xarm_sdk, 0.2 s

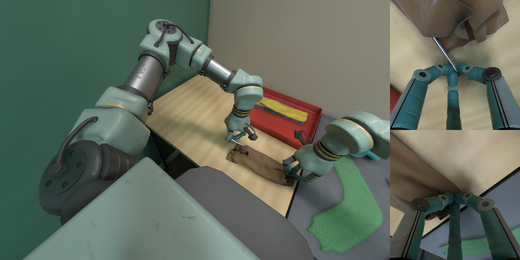R 454 -109 15, 1 1 -100, 26 -97 0, 2, tips 0 -11 147, 7 4 146, -7 3 146. L 447 143 17, 0 -1 -100, -100 -2 0, 3, tips 0 12 146, 7 -7 145, -3 -6 143. Base. Camera 83 50 482, 49 41 -77, 64 -77 0
right.set_servo_cartesian([453.6, -108.9, 15.2, -179.8, -0.5, 15.1])
right.set_gripper_position(11)
right.move_thumb(0.0, -11.0, 146.5)
right.move_index(7.5, 3.5, 146.1)
right.move_middle(-6.8, 3.3, 146.0)
left.set_servo_cartesian([447.2, 142.9, 17.4, 179.9, -0.3, -88.6])
left.set_gripper_position(20)
left.move_thumb(0.0, 12.4, 145.9)
left.move_index(6.9, -7.0, 145.3)
left.move_middle(-2.8, -6.3, 143.0)
base.move(0.0, 0.0, 0.0)

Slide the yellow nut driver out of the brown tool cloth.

right.set_servo_cartesian([452.8, -111.7, 8.2, -180.3, 0.0, 15.0])
right.set_gripper_position(7)
right.move_thumb(0.0, -10.3, 146.7)
right.move_index(6.1, 3.3, 146.1)
right.move_middle(-6.6, 3.6, 146.1)
left.set_servo_cartesian([447.6, 145.7, 16.9, 179.8, -0.1, -88.6])
left.set_gripper_position(162)
left.move_thumb(0.0, -14.8, 128.5)
left.move_index(-22.0, 12.8, 118.7)
left.move_middle(20.6, 11.9, 120.5)
base.move(0.0, 0.1, 0.0)
